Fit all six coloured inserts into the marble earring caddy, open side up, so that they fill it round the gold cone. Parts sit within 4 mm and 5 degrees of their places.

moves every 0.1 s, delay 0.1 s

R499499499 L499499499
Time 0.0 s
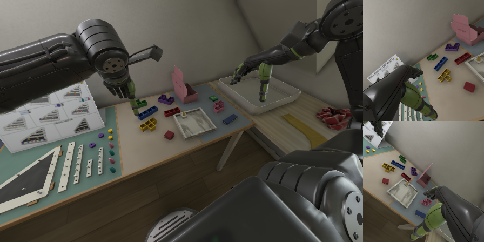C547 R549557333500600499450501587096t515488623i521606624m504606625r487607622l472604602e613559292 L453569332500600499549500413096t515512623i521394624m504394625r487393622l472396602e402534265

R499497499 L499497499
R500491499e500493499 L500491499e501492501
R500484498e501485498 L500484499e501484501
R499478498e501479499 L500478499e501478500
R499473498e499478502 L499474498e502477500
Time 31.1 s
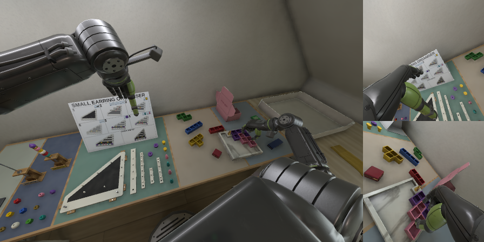C547 R591644355501600502439499579029t514516624i515577625m507543574r490540566l478539559e603607263 L453569331499600499549500413096t515512623i521394624m504394625r487393622l472396602e402535265

R469495481
R482498489
R492499495
hold
hold
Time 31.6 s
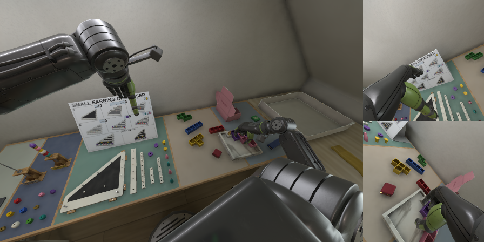C547 R578641347500600500441500581029t514516624i515577625m507543574r490540566l478539560e602609256 L453569332499600499549500413096t515512623i521394624m504394625r487393622l472396602e403535265

hold
hold
B501498495
B501492486
B502486474
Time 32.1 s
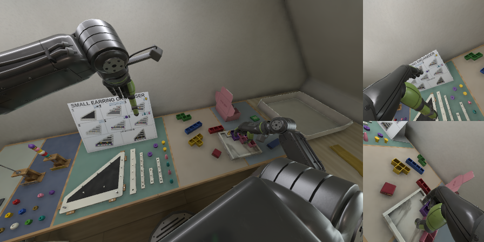C547 R578641347500600500441500581029t514516624i515577625m507543574r490540566l478539560e602609257 L453569332500600499549500413096t515512623i521394624m504394625r487393622l472396602e402535265

B503480463
B503475453
B503470444
B504466436
B504464431
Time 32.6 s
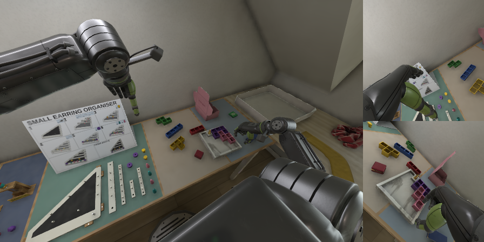C547 R579641347500600500441500581029t514516624i515577625m507543574r490540566l478539560e600609257 L453569332500600499549499413096t515512623i521394624m504394625r487393622l472396602e401535262

B504461427
B504459423
B504458422
B504459422
B504460425
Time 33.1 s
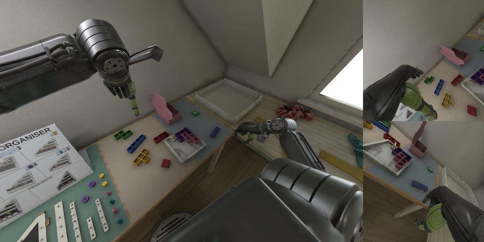C547 R578642347500600500441500581029t514516624i515577625m507543574r490540566l478539560e602609255 L453569331499600499549499413096t515512623i521394624m504394625r487393622l472396602e403535265

B503463429
B503465434
B503468440
B504473449
B503478458
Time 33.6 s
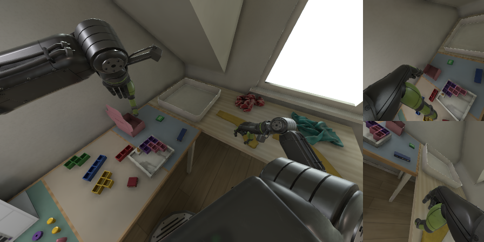C547 R578642346500600500441500581029t514516624i515577625m507543574r490540566l478539560e601609255 L453569331499600499549500413096t515512623i521394624m504394625r487393622l472396602e401535265

B502484469
B501489480
B501495491
hold
hold
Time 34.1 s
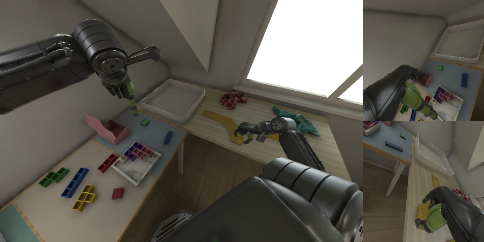C547 R578641347500600500441500581029t514516624i515577625m507543574r490540566l478539560e601609256 L452569331499600499549500413096t515512623i521394624m504394625r487393622l472396602e401535265

hold
hold
hold
hold
hold
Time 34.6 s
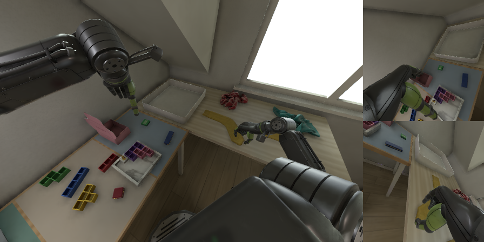C547 R578642347500600500441500581029t514516624i515577625m507543574r490540566l478539560e601609256 L453569332499600499549500413096t515512623i521394624m504394625r487393622l472396602e402535265

hold
hold
hold
Li499500500m500504500
Li498500500m500524497r500516501l500505502
Li496500500m501550480r500544493l502529507
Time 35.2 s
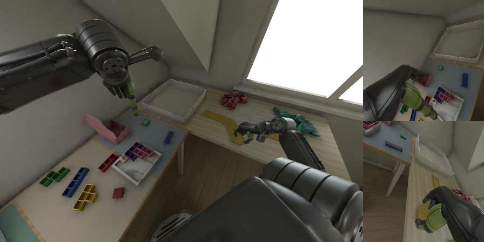C547 R578641347500600500441500581029t514516624i515577625m507543574r490540566l478539560e602609256 L453569332499600499549500413096t515512623i521394624m504395625r487393622l472396602e402535265

Li495500500m502553457r502561465l506557491
Lm502532458r503545448l507557463
Lm501511476r502517459l504530455
Lm500502492r501503483l500506469
Lm500501495r500500497l500500491
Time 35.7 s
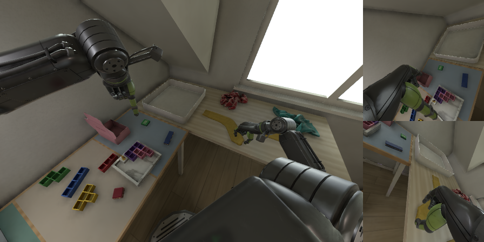C547 R578641347500600500441500581029t514516624i515577625m507543574r490540566l478539560e602609256 L453569332499600499549500413071t515512623i515396624m506456580r490460573l479463572e402535265

Lt500497501i500503501r500500496l501499496
L495502497500498500500t500488501i500512501
L488505495500496500500t500489501i500512501
L471512491500490500500t500488500i500510499
L454518486500484500500t500489500i500510500
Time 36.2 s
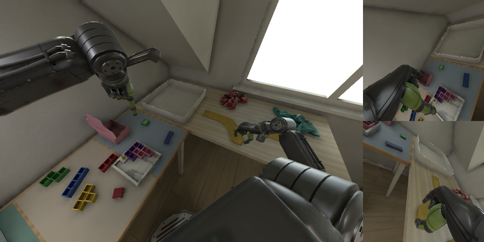C547 R578642347500600500441500581029t514516624i515577625m507543574r490540566l478539560e601609256 L451570331499600499551500414055t515502625i515408626m506457575r490460567l479461560e401535265

L442525482500480500500t500488500i500511500
L438529481500478500500t500488500i500512500e470515475
L438534481500477500500t500489500i500511500e473516475
L439538481500477500500t500490500i500512500e475521475
L438542481500477500500t500491500i500511500e477523474
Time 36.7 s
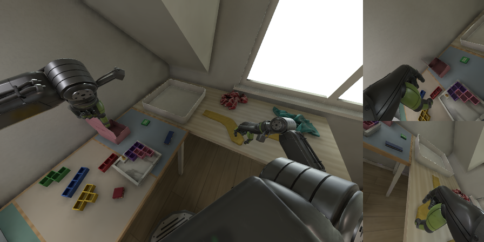C547 R578641347500600500441500581029t514516624i515577625m507543574r490540566l478539560e602609256 L418587322500600500581499442026t515483625i515426626m506457575r490460567l479461560e383546250

L438544481500478501500t500491500i500506500e480524474
L437546481500478501500t500498499i500505499e484523476
L437548481500477500500t501484496i502519494m500500498r500500498l500500498e486522478
L438548481500477500500t500498499i500503499m500500499r500500499l500501500
L439548481500478501500t501485496i502512496m500500498r500500498l500500499
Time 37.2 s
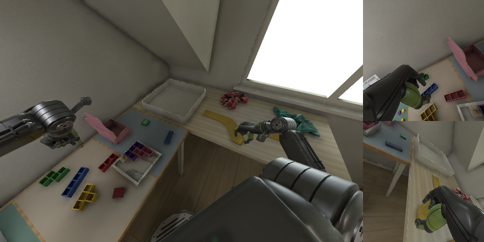C547 R578641347500600500441500581029t514516624i515577625m507543574r490540566l478539560e602609256 L384612312501600500598499481002t516468623i517445623m506457573r490460566l479461559e375559236

L438548481500478501500t499503501i499494502m500500501r500500501l500500501
L438546481500478501500t501492498i501506498m500500499r500500499l500500499e499519493
L438544481500477501500t499508503i498489503m500500501r500500501l500500501e502516497
L439541481501477500500
L446537483501480500500t499507502
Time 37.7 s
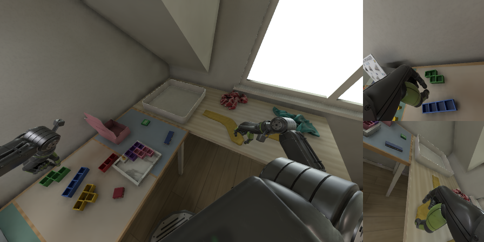C547 R579641347500600500441500581029t514516624i515577625m507543574r490540566l478539560e602609256 L353636303500600499598500520000t516464622i517445623m506457573r490460565l478461559e374568233

L455533486500484501500
L472527492500490501500
L488522497501495501500i500499500
L497516500
L500510500500500500500
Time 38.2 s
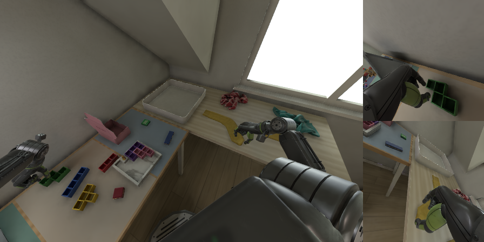C547 R579641347500600500441500581029t514516624i515577625m507543574r490540566l478539560e602609256 L333655297500600500590500544010t515471624i515436625m506457574r490460566l478461560e380579239

L501504500
hold
hold
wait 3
L500498499
hold
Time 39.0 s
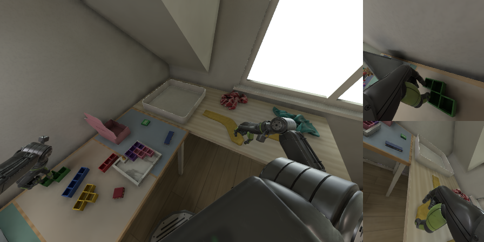C547 R579641347500600500441500581029t514516624i515577625m507543574r490540566l478539560e602609256 L333656297500600500590500544010t515471624i515436625m506457574r490460566l478461560e381580240

hold
hold
L500500502
L500502504500501500500
L500503505
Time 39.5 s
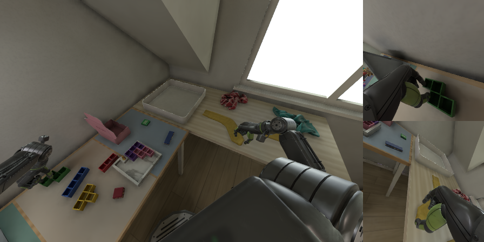C547 R579641347500600500441500581029t514516624i515577625m507543574r490540566l478539560e602609256 L333656298500600500590500544010t515471624i515436625m506457574r490460566l478461560e381580241

L500503504
L500504502
L500506500
L500509499
L500510499
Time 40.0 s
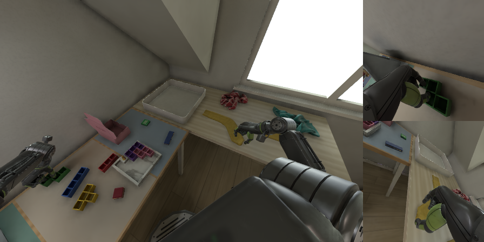C547 R579641347500600500441500581029t514516624i515577625m507543574r490540566l478539560e602609256 L333660299500600500590500543010t515471624i515436625m506457574r490460566l478461560e384582244

L500508499
L500504499
L499501499
hold
hold
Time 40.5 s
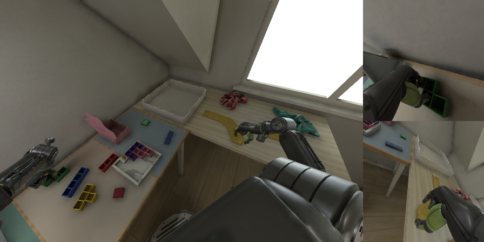C547 R579641347500600500441500581029t514516624i515577625m507543574r490540566l478539560e602609256 L333663299500600500590500543010t515471624i515436625m506457574r490460566l478461560e386585246

Lt500495500i500504500
hold
Li500504500
Lt500496500i500505500
Lt500496500i501505500
Lt500499499i500502499
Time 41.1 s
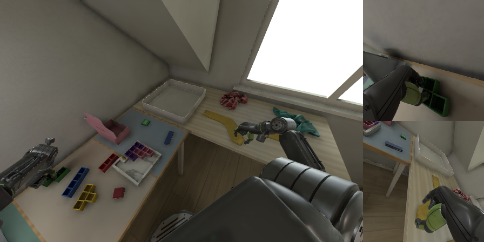C547 R579642347500600500441500581029t514516624i515577625m507543574r490540566l478539560e602609256 L333663299500600500590500543003t515467624i515440626m506457574r490460566l478461560e386585246

Lt501494498i501506498m500500498r500500498l501500498
Li501505498m500500497r500500497
L500498499m500500497r500500497l501500497
L500492499t500496499i500503499m500500497r500500497
L501483499501502500500m500500497l500500498
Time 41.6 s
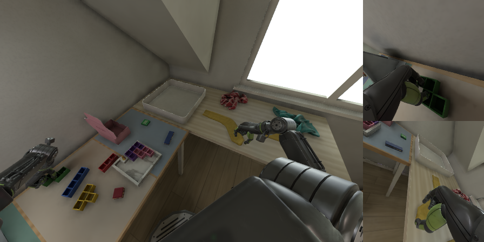C547 R579641347500600500441500581029t514516624i515577625m507543574r490540566l478539560e602609256 L333662299500600500590500543002t515466624i516441625m506456571r490460563l479461557e385584245

L508473501501507500500r500499498l500499498e480480484
L516467503500513500500
L527467505500521500500
L537471508500529500500
L542481509500533500500t501495499i501505499m500500499
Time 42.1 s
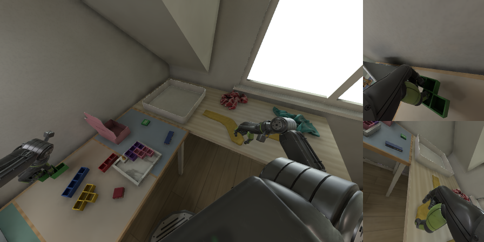C547 R579641347500600500441500581029t514516624i515577625m507543574r490540566l478539560e602609256 L339649301499600500597500525002t515466624i516441625m506456569r490459561l479460555e377574235

L543491510500534499500t501494499r500499499
L543497510500533499500t501493498i501506498m500500498r500499498l500500499e494493485
L543498510500533499500t501492498i501508498e495492488
L542499509500534500500t501493498i501506498m500499498r499500498l500499498e496494490
L542499509500534500500t501493498i501507498
